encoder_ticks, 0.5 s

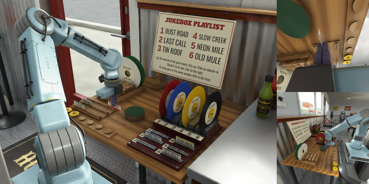R joints -69 47 -59 112 35 61 56, 472 223 80, 0 0 -100, -100 0 0, 0. Torso joints 498. Base. Camera -249 -560 647, 67 60 -44, 65 -76 -3
1267,2584,1381,3324,2450,2745,2686,0,498,0,0,2048

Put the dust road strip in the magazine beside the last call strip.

1452,2528,1392,3445,2484,2645,2465,0,498,0,0,2048
